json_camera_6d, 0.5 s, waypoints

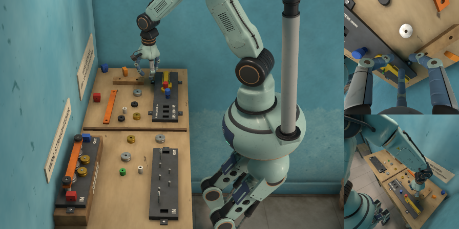R -101 -179 2006, -2 80 60, -32 -57 76, 38, tips 0 -27 147, 23 13 147, -24 13 147. Base. Camera 1132, 1 -81 -59
{"arm": {"position": [-0.101, -0.179, 2.006], "rotation": [-0.948, 0.172, -0.268, -0.317, -0.572, 0.757], "gripper": 0.038, "thumb": [0.000, -0.027, 0.147], "index": [0.023, 0.013, 0.147], "middle": [-0.024, 0.013, 0.147]}, "base": [0.000, 0.000, 0.000]}

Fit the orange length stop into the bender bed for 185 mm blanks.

{"arm": {"position": [-0.215, -0.234, 2.108], "rotation": [-0.870, 0.279, -0.406, -0.492, -0.522, 0.696], "gripper": 0.040, "thumb": [0.000, -0.028, 0.146], "index": [0.024, 0.013, 0.147], "middle": [-0.024, 0.014, 0.147]}, "base": [0.000, 0.000, 0.000]}
